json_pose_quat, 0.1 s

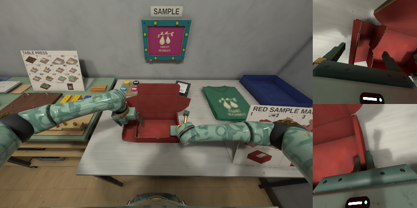R 461 -124 830, 58 -1 -82, -1 -100 0, 9. L 468 142 875, 10 -12 -99, -1 -99 12, 110. Base. Head 0 47. Camera 146 0 1375, 68 0 -73, 0 -100 0
{"right": {"position": [0.461, -0.124, 0.830], "rotation": [0.004, 0.953, -0.005, 0.302], "gripper": 0.009}, "left": {"position": [0.468, 0.142, 0.875], "rotation": [0.061, 0.997, 0.000, 0.050], "gripper": 0.110}, "base": [0.000, 0.000, 0.000], "head": [-0.002, 0.816]}

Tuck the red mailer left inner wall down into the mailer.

{"right": {"position": [0.461, -0.125, 0.828], "rotation": [0.005, 0.951, -0.004, 0.308], "gripper": 0.007}, "left": {"position": [0.467, 0.138, 0.843], "rotation": [0.070, 0.996, -0.004, 0.054]}}
